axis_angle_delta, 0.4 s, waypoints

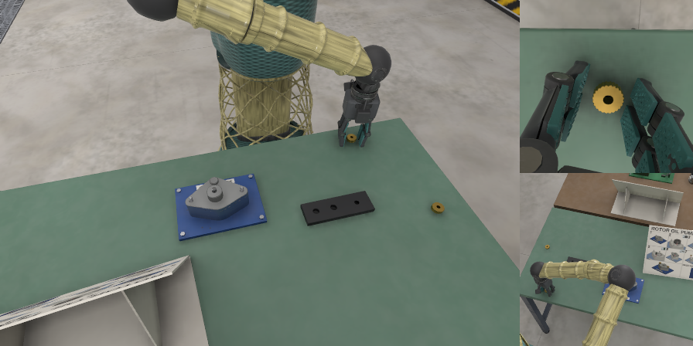R 547 187 18, 0 1 -100, 16 99 1, 44. Camera 1170 -133 664, -63 5 -78, 11 99 -2

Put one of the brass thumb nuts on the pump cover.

position: 0.0 0.0 0.0; rotation: -0.02 0.03 -1.00 0.5; gripper: 1.9
